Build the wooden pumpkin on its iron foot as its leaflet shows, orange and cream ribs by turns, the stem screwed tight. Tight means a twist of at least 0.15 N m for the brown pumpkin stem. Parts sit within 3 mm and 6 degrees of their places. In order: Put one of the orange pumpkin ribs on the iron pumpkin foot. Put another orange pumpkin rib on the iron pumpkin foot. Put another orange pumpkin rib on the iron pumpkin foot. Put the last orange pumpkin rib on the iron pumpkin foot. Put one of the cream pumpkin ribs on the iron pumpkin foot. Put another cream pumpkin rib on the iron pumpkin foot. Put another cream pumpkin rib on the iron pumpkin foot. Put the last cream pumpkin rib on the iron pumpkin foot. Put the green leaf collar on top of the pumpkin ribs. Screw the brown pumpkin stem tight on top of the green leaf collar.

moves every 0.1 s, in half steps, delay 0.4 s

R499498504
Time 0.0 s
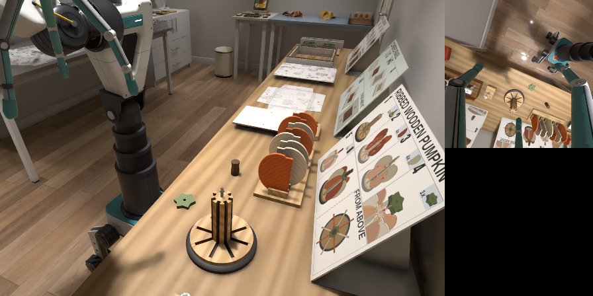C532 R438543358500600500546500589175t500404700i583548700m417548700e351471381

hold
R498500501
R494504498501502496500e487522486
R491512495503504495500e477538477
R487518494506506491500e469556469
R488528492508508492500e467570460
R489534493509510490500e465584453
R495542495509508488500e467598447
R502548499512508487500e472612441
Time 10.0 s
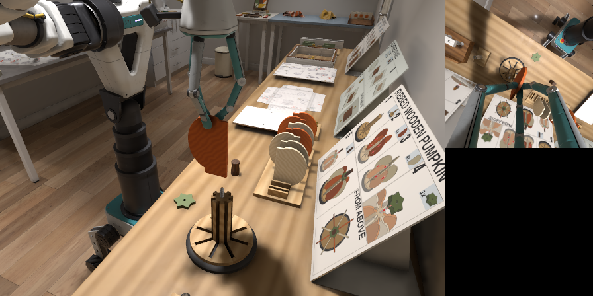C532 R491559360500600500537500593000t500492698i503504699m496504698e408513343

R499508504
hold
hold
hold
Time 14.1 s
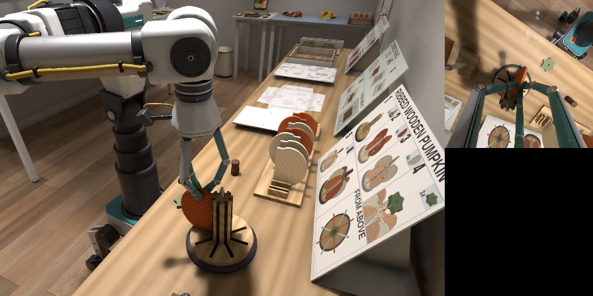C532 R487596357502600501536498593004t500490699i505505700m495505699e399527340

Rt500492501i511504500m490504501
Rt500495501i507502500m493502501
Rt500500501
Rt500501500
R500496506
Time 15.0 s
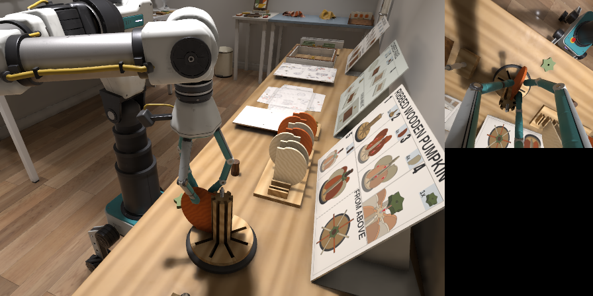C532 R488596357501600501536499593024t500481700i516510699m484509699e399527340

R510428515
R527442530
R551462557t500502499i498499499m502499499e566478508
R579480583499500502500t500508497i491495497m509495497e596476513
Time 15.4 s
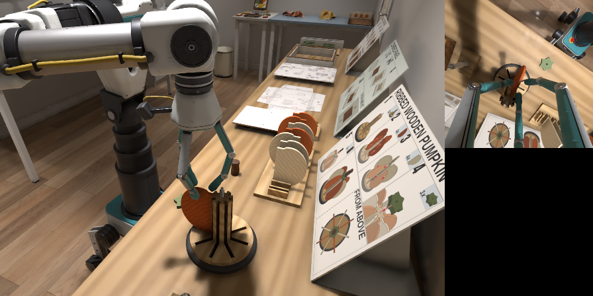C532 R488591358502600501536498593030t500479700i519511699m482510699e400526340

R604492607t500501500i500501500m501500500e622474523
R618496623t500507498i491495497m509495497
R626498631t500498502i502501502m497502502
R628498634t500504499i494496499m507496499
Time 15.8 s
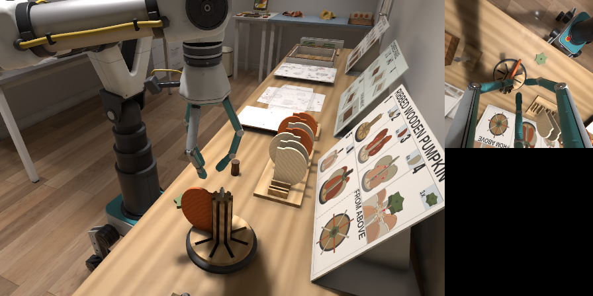C532 R493583363502600501536498593027t500480699i518510699m483510699e405523341

R627498636498500499500t500496501i504502502m495503502
R627498636t500498501i503502501
R628498634
R626498631
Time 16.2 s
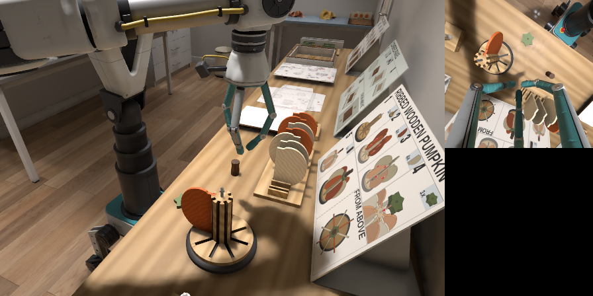C532 R509582379500600501536499593014t500485698i511507697m489506697e427518346

R614502622
R598510605499502498500
R572520579
R545528549
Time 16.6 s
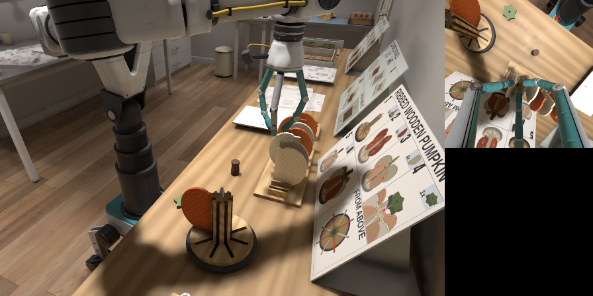C532 R532582403500600500536500593023t500482700i515509699m485509699e452517359

R522528525
R508522510e507508506
R501514504
hold
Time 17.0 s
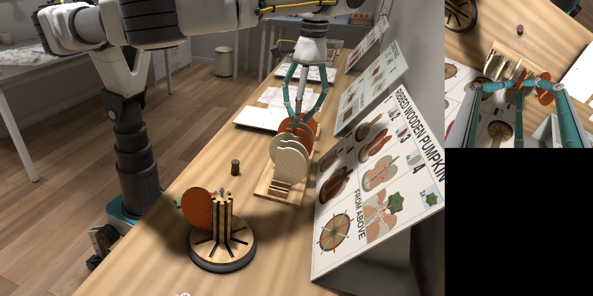C532 R548584420500600499536501593023t500482700i515509699m484509699e470517375

hold
hold
hold
R499500502
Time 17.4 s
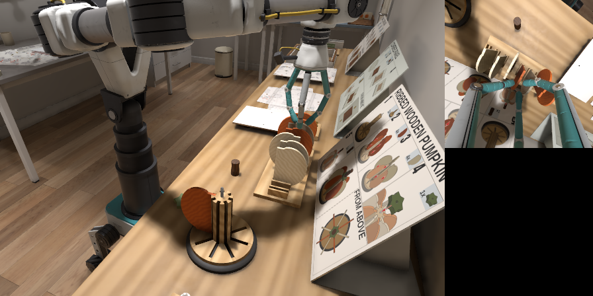C532 R550588422500600499536500593023t500482700i515509699m484509699e472519378

R499506502
R499514502500498500500
R497524503
R497528503
R497530503t500503500i498499501m502499501
R499524502t500505500i497498501m504498501
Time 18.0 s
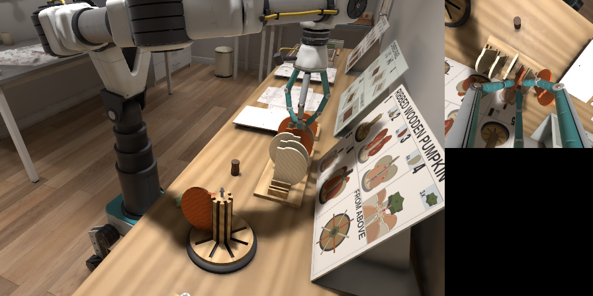C532 R550589422501600499536500593023t500482700i515509699m484509699e472519378

R499518502t500505500i496497500m504497500
Rt500505500i495497500m505497500
Rt500505500i495497500m505497500
R499500504t500506500i495497500m505497500
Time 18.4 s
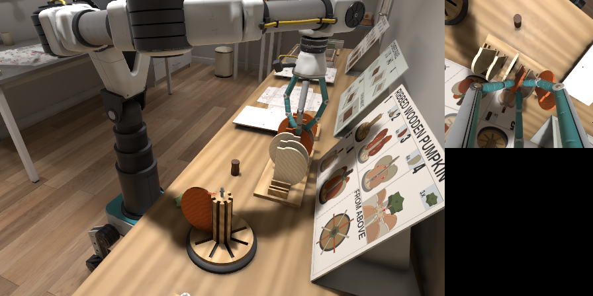C532 R550593422500600500536500593023t500482700i515509699m484509699e472521377

Rt500500499i499499499m506496499
Rm506496499
Rt500504499i497497499m502498499
Rt500517495i483490493m514490493
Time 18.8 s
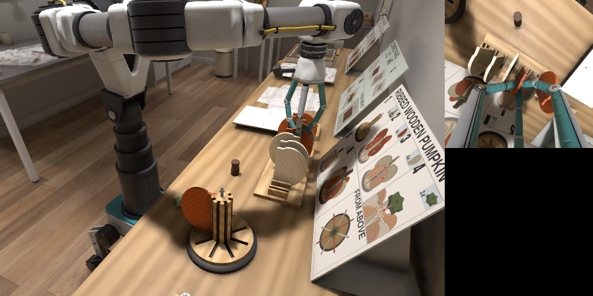C532 R550596421500600500536500593011t500489700i510506700m489506700e472522377

R499496504t500529489i469482484m528482484
R499486502t500535483i463476476m538475475
R499470502i465476477
R499436502t500532484i464476476m537476475
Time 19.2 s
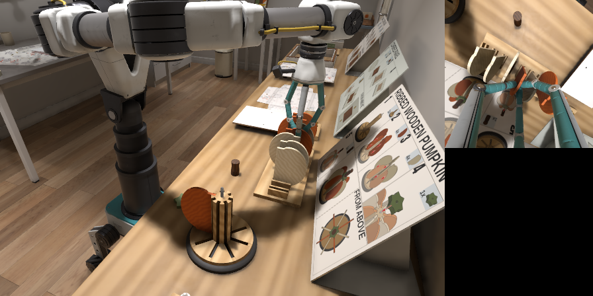C532 R550596422500600500536500593006t500488700i508505699m495504700e472522377

R497402503i464476477
R497366503
R497344503
R498350501499498502500t500532485
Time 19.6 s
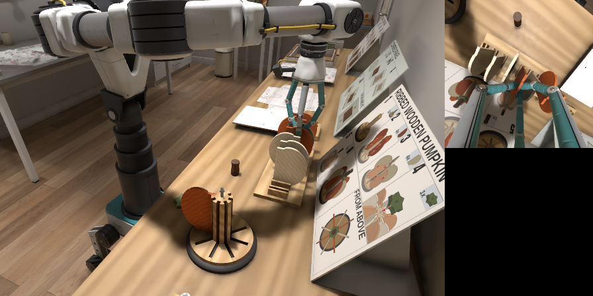C532 R550595422500600500536500593000t500493699i503505698m496505699e472522377

R493372496499494502500
R479412480499482502500
R460446456500464500500
R434474422500440500500
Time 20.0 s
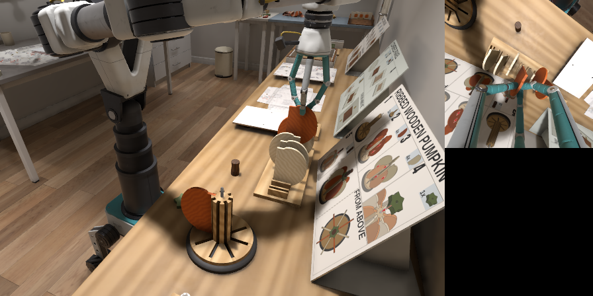C532 R550580421501600500536500593000t500493699i503505698m497505699e471513379

R410488395500418500500
R393494376500402500500
R385496367499392502500
R381498364499388502500
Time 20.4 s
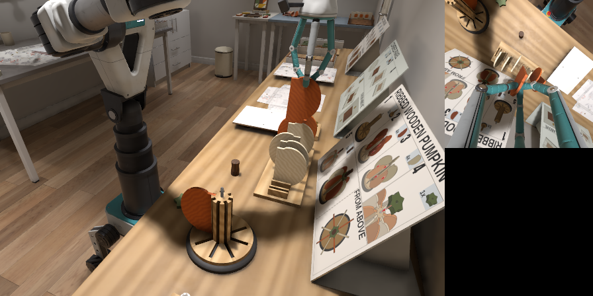C532 R547559419500600500528500596000t500493699i503505698m497505699e469505379

R381498364499388502500e370520415
R383498365499390502500e362506428
R387496372499394502500e369504442
R401500390498408501500
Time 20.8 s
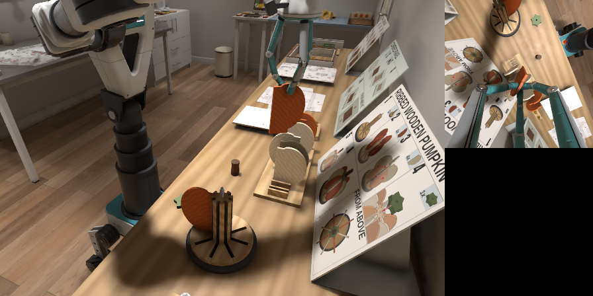C532 R532558400501600500479500598000t500493699i503505698m497505699e453507363

R422506413499426502500
R451512443498450501500
R470516471499470502500
R488520491
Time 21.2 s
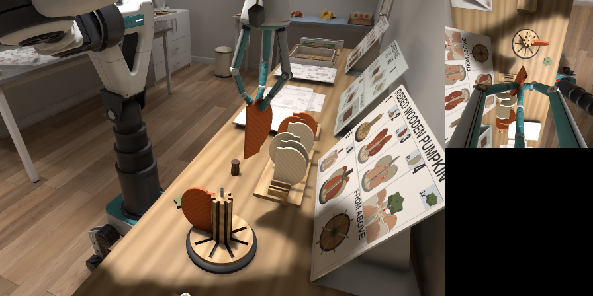C532 R513558377501600500426500567000t500493699i503505698m497505699e432509350

R496520499
R499516502
R499510502
R499504504
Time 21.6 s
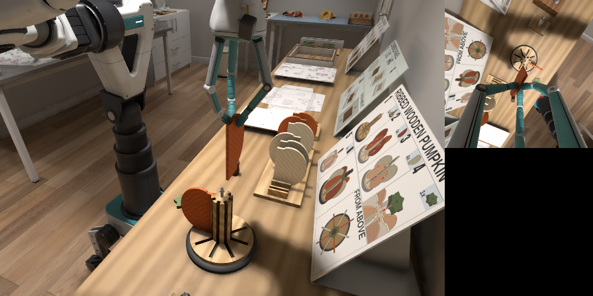C532 R503560365500600500407500538000t500493699i503505698m497505699e420512345

hold
hold
hold
R499498502
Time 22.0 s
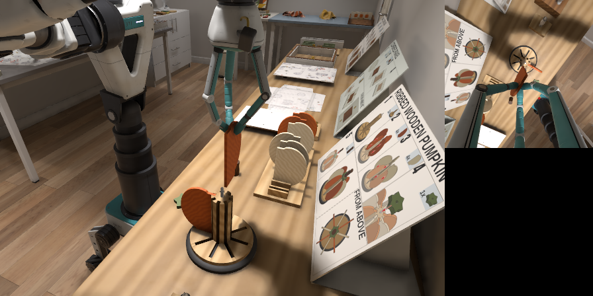C532 R502563364500600500407500536000t500493699i503505698m497505699e419514345

R499500502502500501500
R499504502
R499508504
R501510504502500501500
R499512504
R499512504
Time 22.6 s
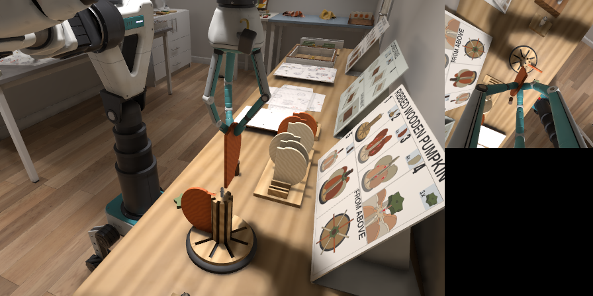C532 R503564364500600500407499536000t500493699i503505698m497505699e419514345

R499512504
hold
hold
hold
